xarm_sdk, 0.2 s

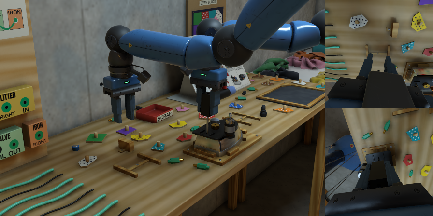R 457 217 154, 0 1 -100, 98 18 0, 34. L 595 419 142, 0 0 -100, 0 -100 0, 33. Base. Camera -305 1007 536, 73 -60 -33, -64 -77 -2
right.set_servo_cartesian([457.4, 217.0, 153.7, 179.7, -0.5, 100.3])
right.set_gripper_position(306)
left.set_servo_cartesian([595.5, 419.1, 142.1, 179.8, 0.2, -0.1])
left.set_gripper_position(297)
base.move(0.0, 0.0, 0.0)

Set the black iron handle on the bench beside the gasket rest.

right.set_servo_cartesian([453.9, 209.5, 185.3, 179.9, -0.2, 100.3])
right.set_gripper_position(2)
left.set_servo_cartesian([595.5, 419.1, 142.2, 179.9, 0.2, -0.1])
base.move(0.0, -0.1, 0.0)
